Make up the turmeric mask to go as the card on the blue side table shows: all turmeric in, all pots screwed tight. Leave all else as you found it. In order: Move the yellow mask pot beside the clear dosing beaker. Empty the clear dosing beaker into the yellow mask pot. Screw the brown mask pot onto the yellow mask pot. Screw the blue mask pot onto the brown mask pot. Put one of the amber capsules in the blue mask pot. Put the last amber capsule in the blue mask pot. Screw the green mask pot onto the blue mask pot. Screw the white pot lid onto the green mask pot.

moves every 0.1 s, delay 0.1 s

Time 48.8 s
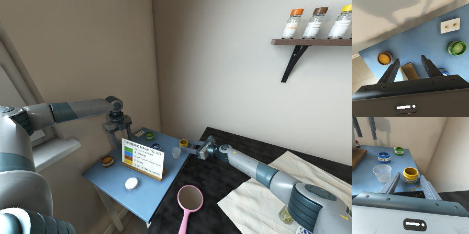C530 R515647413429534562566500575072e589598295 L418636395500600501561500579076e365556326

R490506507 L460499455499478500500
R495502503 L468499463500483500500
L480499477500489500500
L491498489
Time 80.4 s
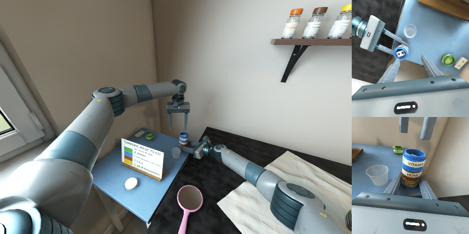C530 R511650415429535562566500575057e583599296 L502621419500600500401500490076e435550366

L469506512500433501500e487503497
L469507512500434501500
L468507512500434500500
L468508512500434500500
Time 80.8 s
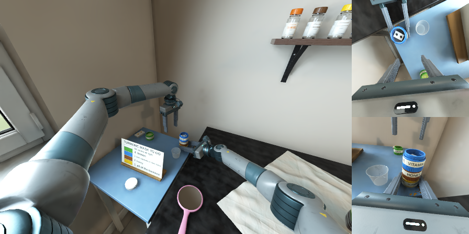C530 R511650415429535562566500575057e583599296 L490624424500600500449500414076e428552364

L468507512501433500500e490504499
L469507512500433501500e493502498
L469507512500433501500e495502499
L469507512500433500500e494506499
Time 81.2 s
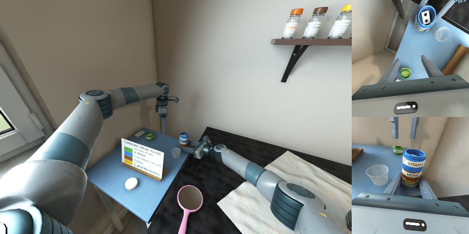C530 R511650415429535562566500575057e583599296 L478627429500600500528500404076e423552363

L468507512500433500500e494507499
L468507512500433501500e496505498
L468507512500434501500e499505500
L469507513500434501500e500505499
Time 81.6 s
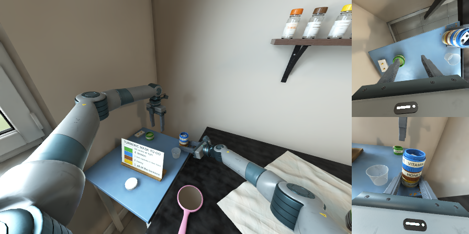C530 R511650415429535562566500575057e583599296 L467630434500600499590499456076e420554363

L468507513501433500500e499505500
L468507512501433500500
L468507512500433500500
L469507512500434500500
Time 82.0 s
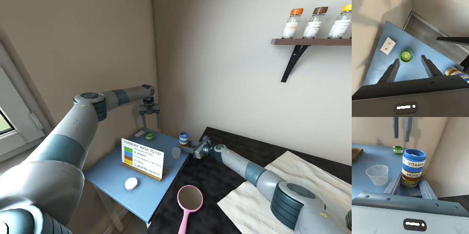C530 R511650415429534562566500575057e583599296 L455633439500600500593500536076e418555362

L469507512500434501500
L469507512500433501500e511507502
L468506512501433501500
L469505512501434501500
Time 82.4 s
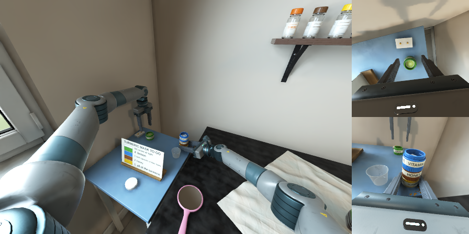C530 R511650415429535562566500575057e583599296 L446636443500600499546501589076e420557363

L470506511501437501500
L477505508500450500500
L486502504501471500500
hold
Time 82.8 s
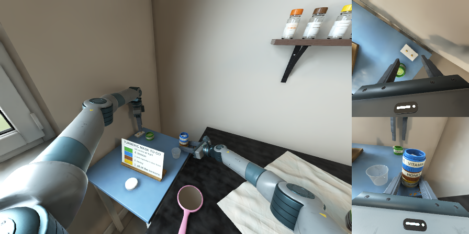C530 R511650415429535562566500575057e583599296 L434639448501600499467501594076e426561364

hold
hold
hold
L501498497500500500500
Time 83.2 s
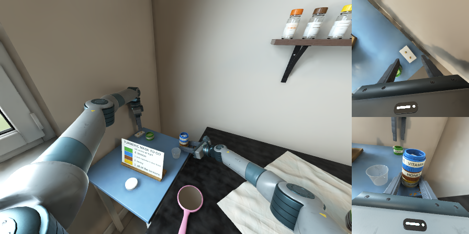C530 R511650415429535562566500575057e583599296 L434639449500600500462500593076e425561364

L501500497500500500460
L501506497500500500460
L501514496500500500460
L501518496500500500480
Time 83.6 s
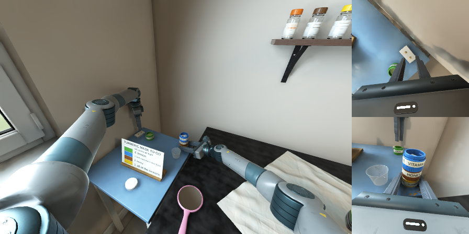C530 R511650415429535562566500575057e583599296 L434640449500600500462500592036e425562364

L501519496
L501516497
L501513497
L501507497
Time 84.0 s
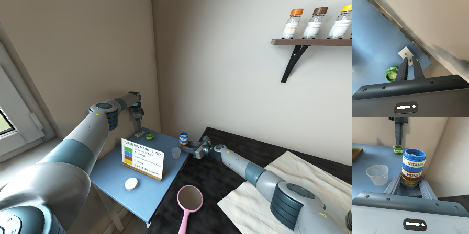C530 R511650415429534562566500575057e583599296 L434648449500600500462500592016e428567364

hold
L500499497
hold
hold
L500498496500500500497
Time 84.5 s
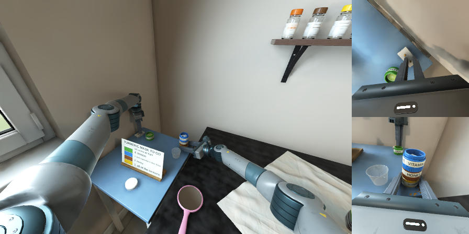C530 R511650415429535562566500575057e583599296 L434649449500600500462500592016e429568364

L500498496500500500496
hold
L501498497500500501497
hold
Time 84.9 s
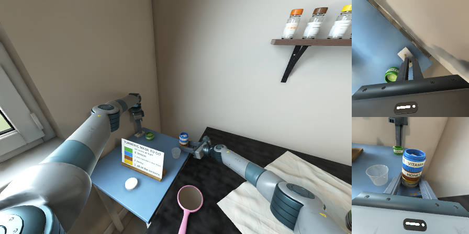C530 R511650415429535562566500575057e583599296 L434649449500600500462501592009e429568364

L501498496500500500497
hold
hold
L501498497
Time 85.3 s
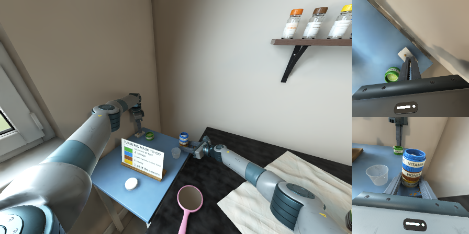C530 R511650415429535562566500575057e583599296 L434649449500600499462501592006e429568364

hold
L501498497501500500509
hold
hold
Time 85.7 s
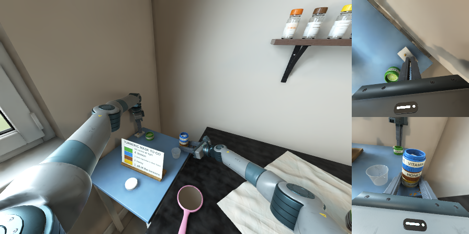C530 R511650415429535562566500575057e583599296 L434649449500600500462500592006e429568364

hold
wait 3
L501498496
L501498495
hold
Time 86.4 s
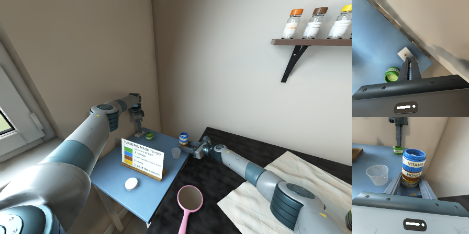C530 R511650415429535562566500575057e583599296 L434649449500600500462500592006e427567364

hold
hold
hold
L501488497
L501478496
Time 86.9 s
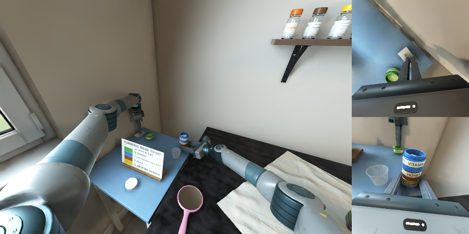C530 R511650415429535562566500575057e583599296 L434649448500600500462500592006e426567364

L502470496500503500500e499484502
L505469494500508500500e498482502
L516473491500520500500e496483501
L527478487500533500500
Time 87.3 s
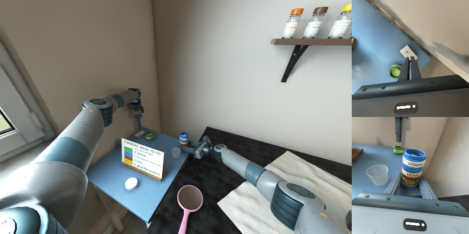C530 R511650415429534562566500575057e583600296 L436639447500600500471500596006e422560363

L539482481500547500500
L549482478499557500500
L555482476499563500500e505489500
L557483475499566500500e511489503
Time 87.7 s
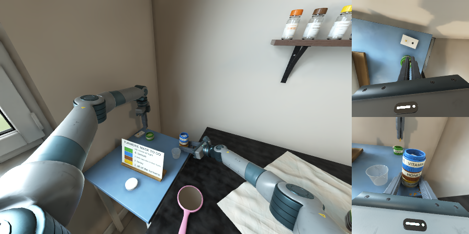C530 R511650415429535562566500575057e583600296 L452633441500600500535500594006e419555362

L558483475500566500500
L557483475500566499500
L557484475499566499500
L557484475499566500500e524494505
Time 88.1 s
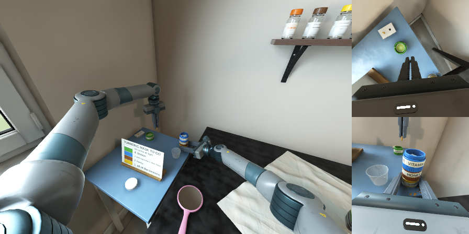C530 R511650415429535562566500575057e583599296 L472627432500600500593500538006e422552363

L558484476500566500500e528492506
L557484476500566500500e530493506
L557485476500566500500e531496505
L557486475500566500500e535497506
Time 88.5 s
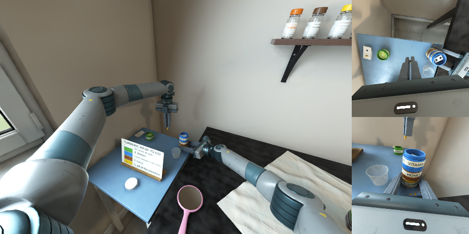C530 R511650415429534562566500575057e583599296 L492622424500600500591500458006e431549365

L557487476500566500500e537498505
L555489477500565500500e538498504
L549493479500559500500e536499503
L540498482500550500500
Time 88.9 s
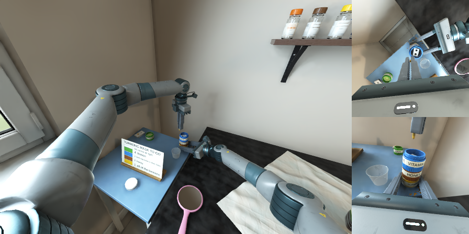C530 R511650415429534562566500575057e583599296 L510618417500600500542500409006e439548366

L525500488500532499500
L512500494
L503499498500504499500
L501498498500501500500
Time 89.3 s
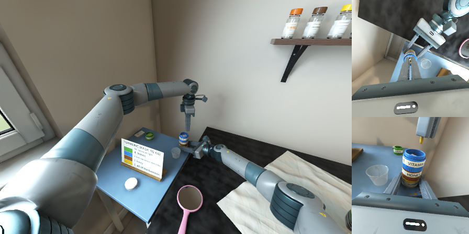C530 R511650415429534562566500575057e582599296 L518618413500600500506500400006e446548366

hold
L499500499500499500500
L491505499500494500500
L483511500500488500500
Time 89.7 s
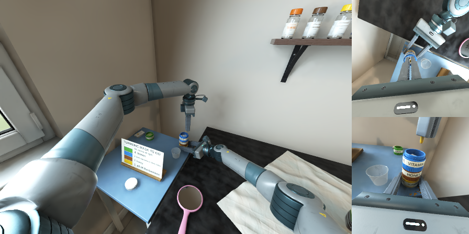C530 R511650415429534562566500575057e583599296 L518618413500600500506500400006e446548366

L483515499500489500500
L488516499500492500500
L496515498
L499512499
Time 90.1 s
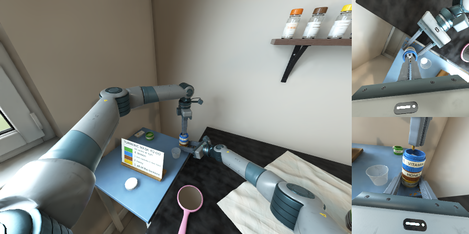C530 R511650415429534562566500575057e583599296 L513625413500600500519500402006e441551366

L500511499
L500510499
hold
L500502499
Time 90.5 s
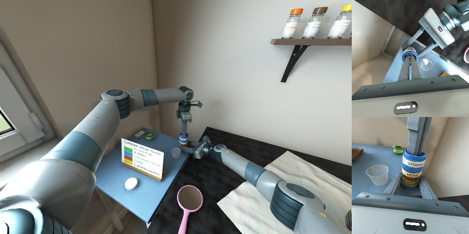C530 R511650415429534562566500575057e583599296 L513628414500600500519500402006e441553366

hold
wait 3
L500499500
hold
hold
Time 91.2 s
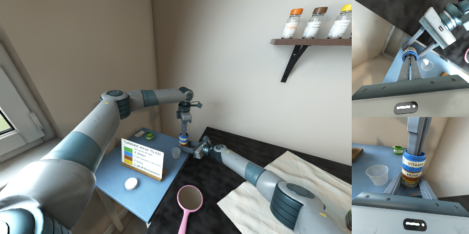C530 R511650415429534562566500575057e583599296 L512629414500600500519500402006e441554366

L501499500
hold
hold
L500499499501500500510
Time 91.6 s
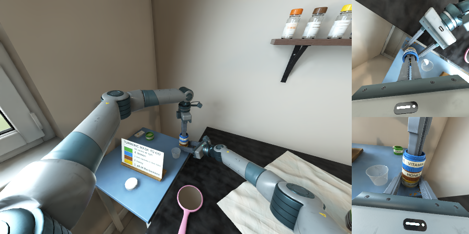C530 R511650416429535562566500575057e583599296 L513629414500600500519499402007e442554366

L500499499501500500506
hold
hold
hold
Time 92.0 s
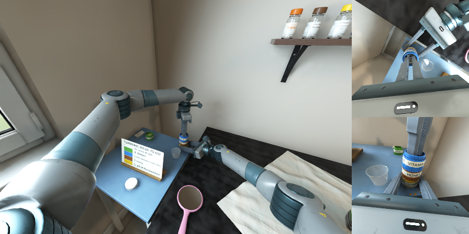C530 R511650416429534562566500575057e583599296 L513629414500600500519500402012e442554366

hold
L500497499
L500486499500499500500
L498475499500498500500e503487500
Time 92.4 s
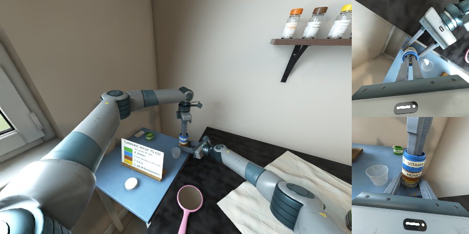C530 R511650415429535562566500575057e583599296 L512628414500600500519500402012e441553366

L493471501500494500500
L485477503500488501500
L471489509500479501500
L459500514500470500500
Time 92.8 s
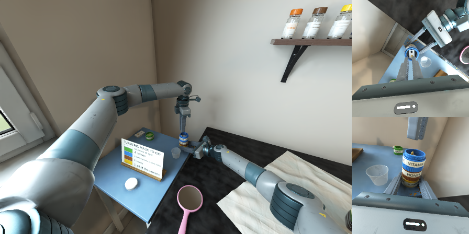C530 R511650415429534562566500575057e582599296 L508620416500600500532500405013e438549366

L448507518500463500500
L443511519500460500500e470505495
L442513519500459500500
L442514519500459500500
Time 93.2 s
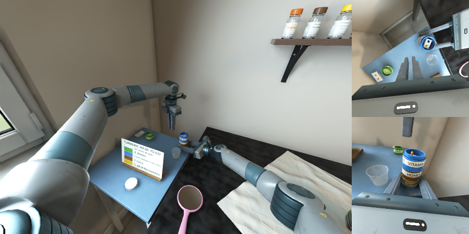C530 R511650415429534562566500575057e583599296 L491623422500600500567500426013e429550365

L442514520500459500500
L441514520500460501500
L441514520500460501500e484507495
L442513520500460500500
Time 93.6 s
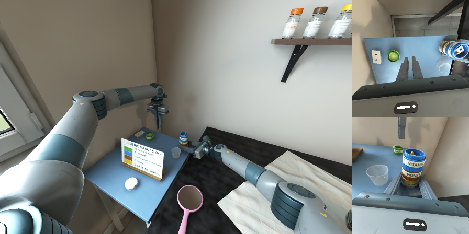C530 R511650415429534562566500575057e583599296 L470628430500600499595500468013e419553362

L441513520501459500500
L442513519501459500500
L441514519501460501500
L443513519500461501500
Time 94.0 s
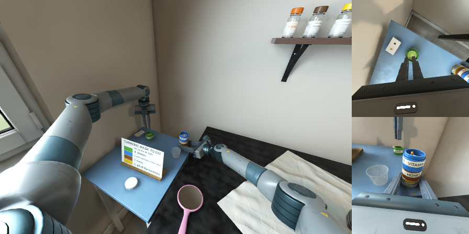C530 R511649415429534562566500575057e584599296 L447634438501600500597500524013e413556360

L450511517500465501500
L460508513500471501500e513508503
L475504508501483501500
hold
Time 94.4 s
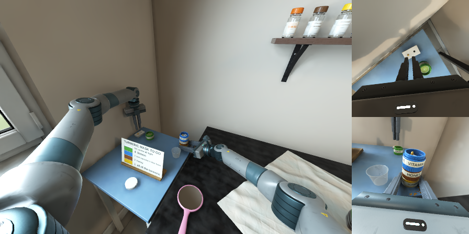C530 R512649415429534562566500575057e584599296 L431638444500600499581500558013e415559361

L498499499501498500500
hold
hold
L503505494500500500503
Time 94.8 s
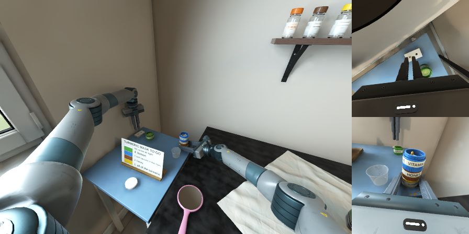C530 R511649415429534562566500575057e584599296 L430638444500600500580500560013e414559361

L505512489
L505518489
L503519493
L501517496
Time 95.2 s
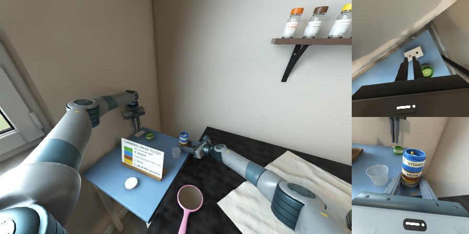C530 R512649415429534562566500575057e584599296 L432643442500600500580500560016e412560360

L501514497
L501508498
hold
hold
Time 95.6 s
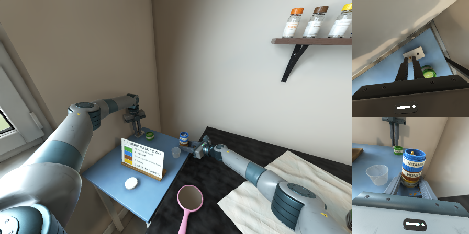C530 R511649415429534562566500575057e584599296 L432648442500600500580500560016e412563360

hold
L500498498500500500497
L500498498500500500496
hold
L500499499500500501497
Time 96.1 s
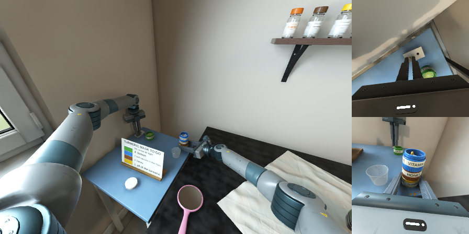C530 R511649415429534562566500575057e583599296 L432648442500600500580500560012e412563360

hold
L501499498500500500497
hold
L500498498
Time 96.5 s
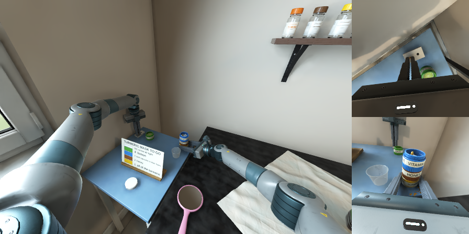C530 R511649415429534562566500575057e583599296 L432648442500600499580500560006e412564360

L500498498
hold
L501498498501500500509
hold
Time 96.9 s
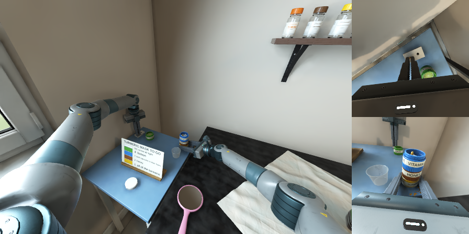C530 R511649415429534562566500575057e583599296 L432648442500600500580500560006e412564360

hold
hold
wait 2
L500489498
L500480498
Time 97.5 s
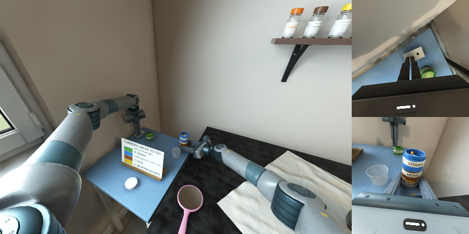C530 R511649415429534562566500575057e584599296 L432647442500600500580500560007e411563360

L502472498500502500500
L505470497500504500500
L513474495500510501500
L523478491500516501500e505488503
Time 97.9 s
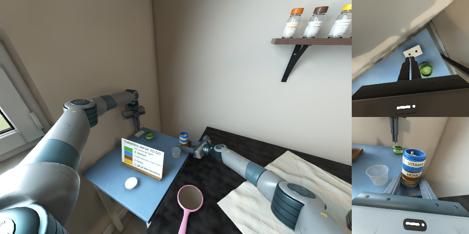C530 R511649415429534562566500575057e583599296 L434638441500600500583500555007e410559359

L537482487499525500500e509489502
L548482483499532500500e511490504
L556482481499537500500e515493505
L559482481500539500500e517491505
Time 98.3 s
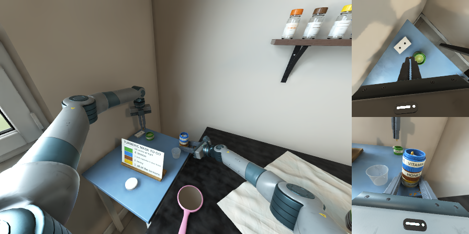C530 R511650415429534562566500575057e583600296 L449633436500600500597500523007e411555360

L560483481500539499500
L559483480500538499500
L560483480499538500500
L559484480500539500500
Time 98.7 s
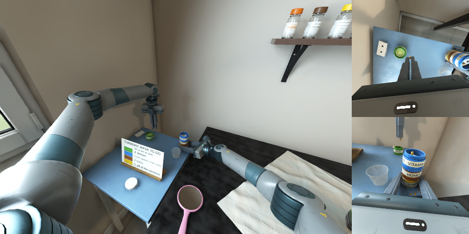C530 R511650415429534562566500575057e583599296 L467627431500600500598500481007e416552361

L560484480500539500500e535494510
L559485480500539500500e535493508
L560484480500539500500e539492508
L560486480500539499500
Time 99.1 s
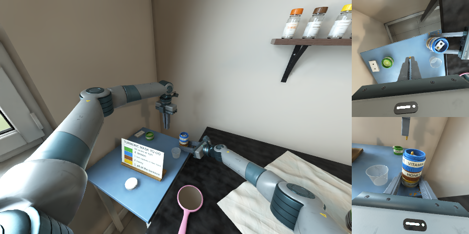C530 R511650415429534562566500575057e583599296 L488622424500600500577500437007e426550364

L560486480500539499500
L559489481500539500500
L551493483500535500500
L542498486500528500500e535501502
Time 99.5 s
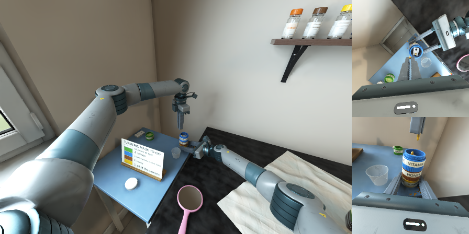C530 R511650415429534562566500575057e583599296 L512618417500600500534500406007e443548366

L525500491500517499500e522499501
Le511499500
hold
L500498498500501500500
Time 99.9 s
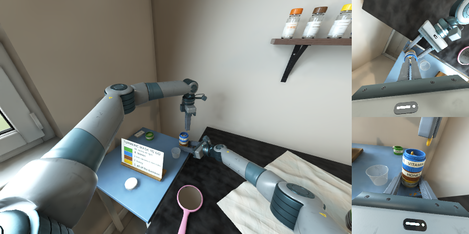C530 R511650415429534562566500575057e583599296 L518618415500600500520500402007e447547366

hold
hold
L493504497
L486509496
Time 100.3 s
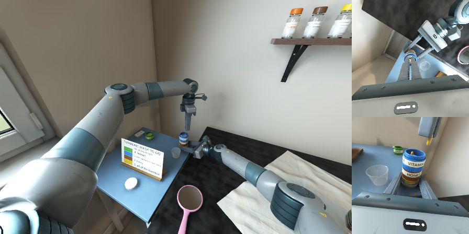C530 R511650415429534562566500575057e583599296 L518618414500600500519500402007e447547366

L485514497
L491515498
L497514498
L500512498
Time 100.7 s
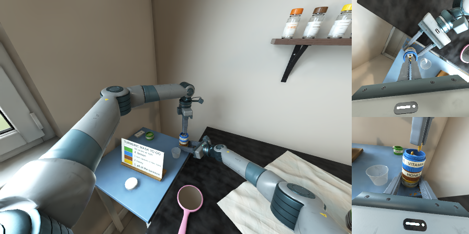C530 R511650415429534562566500575057e583599296 L514623414500600500519500402007e443549366

L500510498
L500509499
hold
L500502499
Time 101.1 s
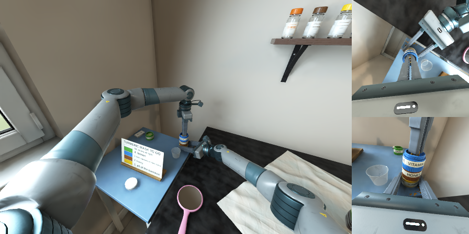C530 R511650415429534562566500575057e583599296 L513627414500600500519500402007e443552366

hold
hold
L500499498500500500510
L500499498500500500506
hold
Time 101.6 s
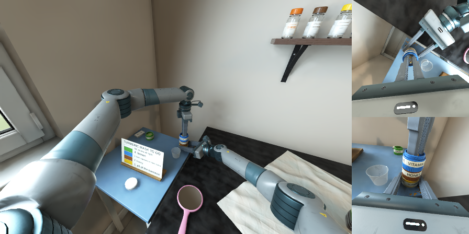C530 R511650415429534562566500575057e583599296 L513628414500600500519500402016e442552366

hold
hold
hold
hold
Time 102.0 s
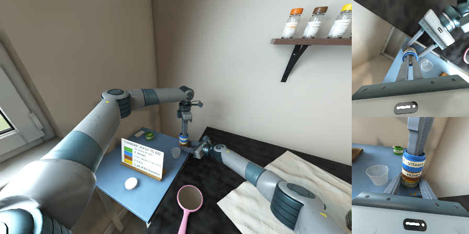C530 R511650415429534562566500575057e583599296 L513628414500600500519500402013e442552366

hold
hold
hold
L500492499
